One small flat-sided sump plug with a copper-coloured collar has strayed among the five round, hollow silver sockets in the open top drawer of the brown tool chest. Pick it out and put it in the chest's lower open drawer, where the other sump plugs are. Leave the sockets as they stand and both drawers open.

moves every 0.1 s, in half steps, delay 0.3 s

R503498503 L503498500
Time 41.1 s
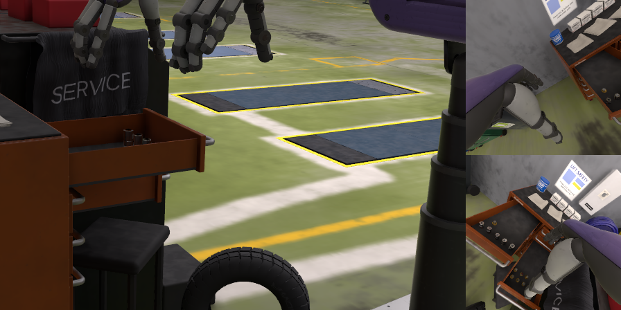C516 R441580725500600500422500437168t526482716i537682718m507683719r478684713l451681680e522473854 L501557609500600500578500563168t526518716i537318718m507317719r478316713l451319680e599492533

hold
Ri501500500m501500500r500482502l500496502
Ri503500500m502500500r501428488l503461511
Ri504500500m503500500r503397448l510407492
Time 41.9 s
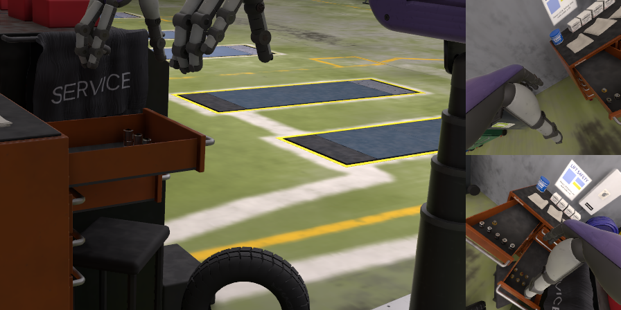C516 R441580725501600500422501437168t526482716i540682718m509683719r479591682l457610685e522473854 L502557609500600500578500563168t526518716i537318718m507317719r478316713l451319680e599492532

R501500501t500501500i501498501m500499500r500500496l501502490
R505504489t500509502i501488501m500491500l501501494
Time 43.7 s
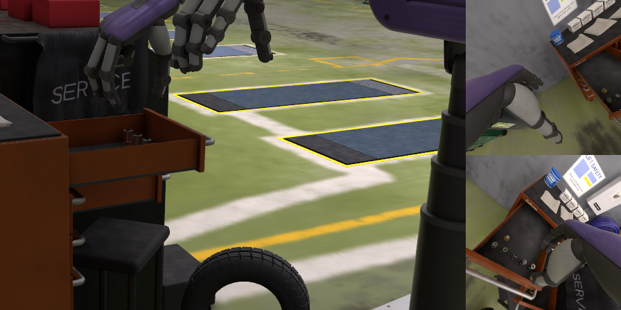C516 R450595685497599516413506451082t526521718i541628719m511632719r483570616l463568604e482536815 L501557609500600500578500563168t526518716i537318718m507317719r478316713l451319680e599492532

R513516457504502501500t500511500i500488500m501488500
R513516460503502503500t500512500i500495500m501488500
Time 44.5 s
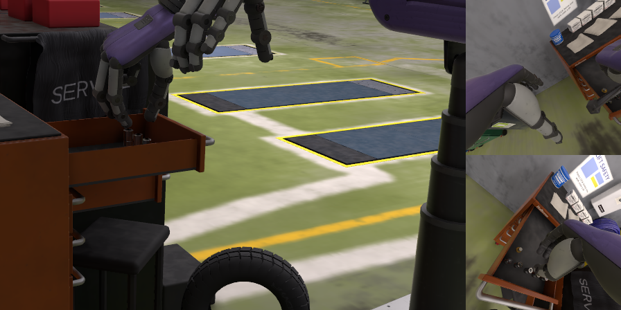C516 R454602666497597523410507457032t527549718i541606720m511608720r483570616l463568604e474554785 L502557609500600500578500563168t526518716i537318718m507317719r478316713l451319680e599492532

R508514477t500509498i500497499m500497499r500500498l501501499
R508514480t501514496i499494498m500494497r500501495l501501496e499510472
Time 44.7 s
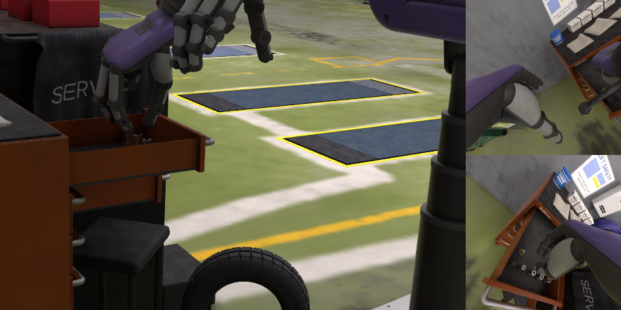C516 R455604663497597524410508458026t527553717i541605719m511606719r483570615l463568604e474556780 L501557609500600500578500563168t526518716i537318718m507317719r478316713l451319680e599492532

R507512481t499498500i500501500m501501500r500500501l501500501
R505510483t500502500i500500501m500499500r500500499l500500499
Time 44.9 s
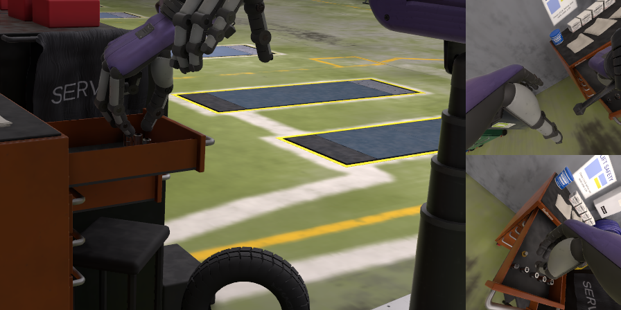C516 R455606660497597524410508457019t527558717i541603719m510604719r483571614l462569603e474558777 L502557609500600500578500563168t526518716i537318718m507317719r478316713l451319680e599492532

R505514486t500505499i500499500m500499500r500501496l500500497
R505514489t500496502i500504501m500504501r500500502l500499502
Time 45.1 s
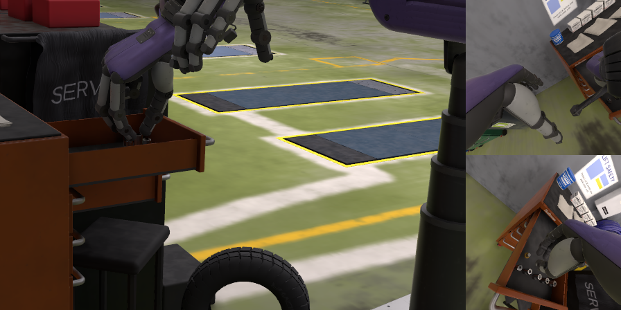C516 R456608658497597524410507457007t528566714i541599717m511600717r483571611l463569601e474559775 L501557609500600500578500563168t526518716i537318718m507317719r478316713l451319680e599492532

R505512491m500505502l500500503
R504510493r500500504l500500503
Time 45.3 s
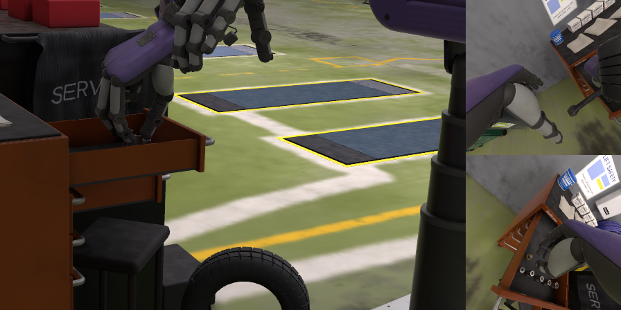C516 R456609656497597524410507457013t527563716i541602719m511602718r483571613l463569602e474559773 L502557609500600500578500563168t526518716i537318718m507317719r478316713l451319680e599492532

R503510497r500500502l501500501
R501508499
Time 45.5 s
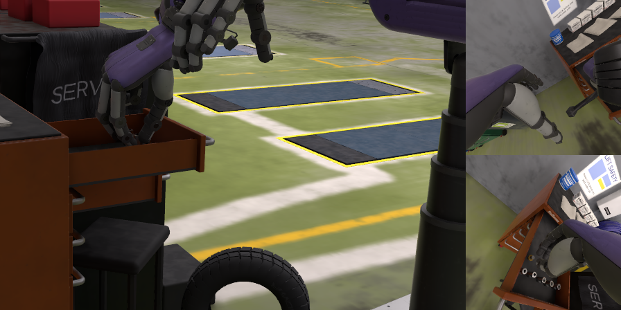C516 R457611654497597524410507457012t527564716i541603718m511603718r483571612l462568602e474561772 L501557609500600500578500563168t526518716i537318718m507317719r478316713l451319680e599492532

R503506500
R503504500
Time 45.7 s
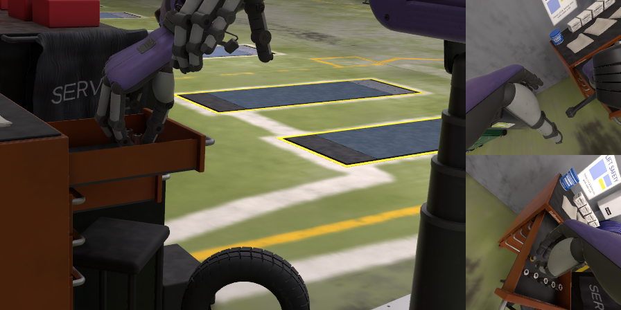C516 R457612654497597524410507457021t527559717i541606719m511606719r483571615l462569603e474561771 L502557609500600500578500563168t526518716i537318718m507317719r478316713l451319680e599492532

hold
hold
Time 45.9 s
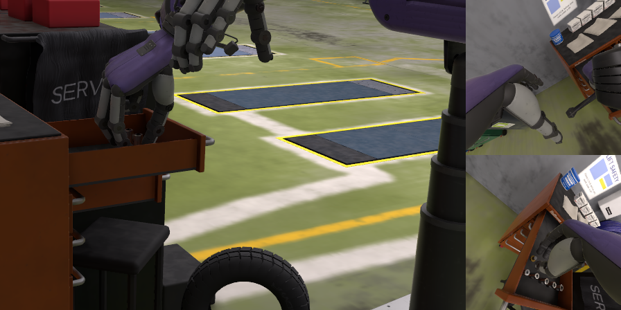C516 R457613653497597523410507457022t527558718i541606719m511606719r483571615l463568604e475562771 L501557609500600500578500563168t526518716i537318718m507317719r478316713l451319680e599492532

hold
hold
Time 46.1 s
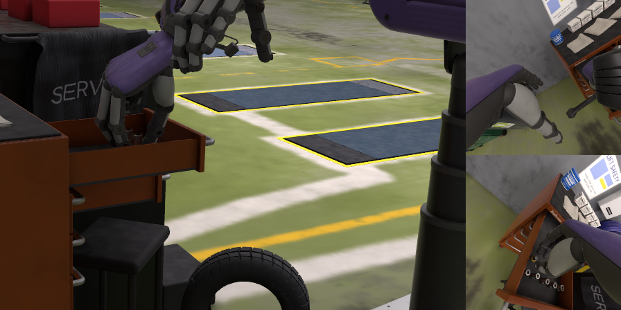C516 R457614653497597523410507457022t527558718i541606719m511606719r483571616l463568604e475562771 L502557609500600500578500563168t526518716i537318718m507317719r478316713l451319680e599492532

hold
R504496501
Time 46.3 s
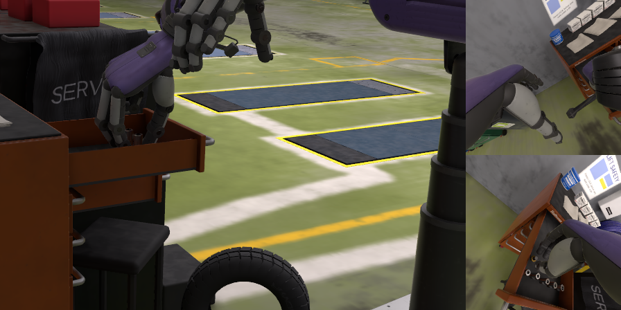C516 R457614653497597523410507457022t527558718i541606719m511606719r483571616l463568604e475562771 L501557609500600500578500563168t526518716i537318718m507317719r478316713l451319680e599492532

hold
hold
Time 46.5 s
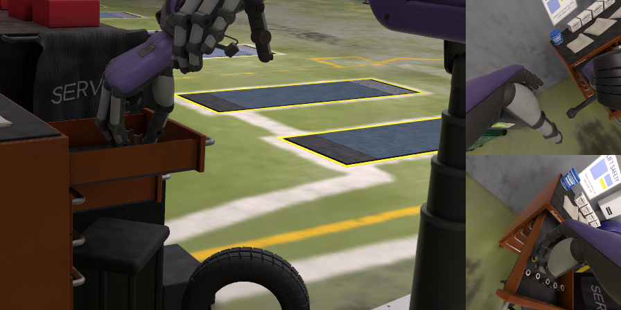C516 R457614653497597523410507457022t527558718i541606719m511606719r483571616l463568604e475562771 L502557609500600500578500563168t526518716i537318718m507317719r478316713l451319680e599492532

hold
R499510501
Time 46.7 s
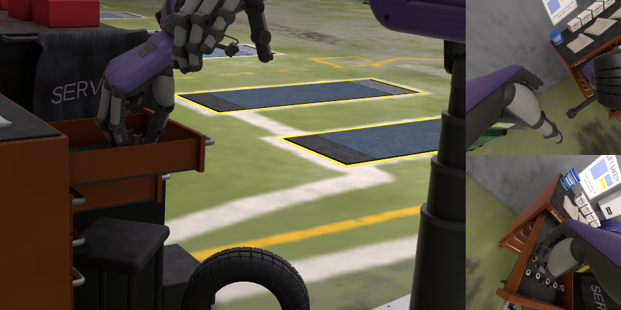C516 R457614653497597523410507457022t527558718i541606719m511606719r483571616l463568604e475562771 L501557609500600500578500563168t526518716i537318718m507317719r478316713l451319680e599492532

R499522501t500504500i500496500m500496500
R500526500t500505500m500495500
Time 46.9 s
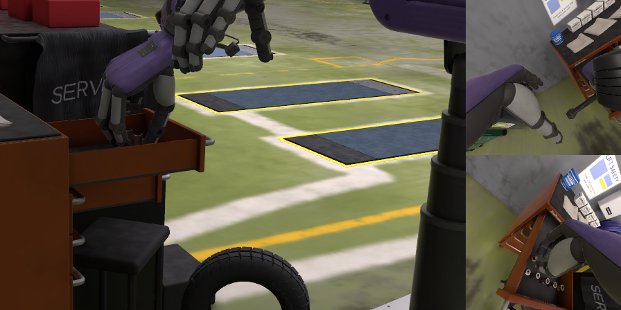C516 R457614653496597523410507457022t527558718i541606719m511606719r483571616l463568604e475562771 L502557609500600500578500563168t526518716i537318718m507317719r478316713l451319680e599492532

R501520501i500495500m500495500
R501510501t500504500i500495500m500495500
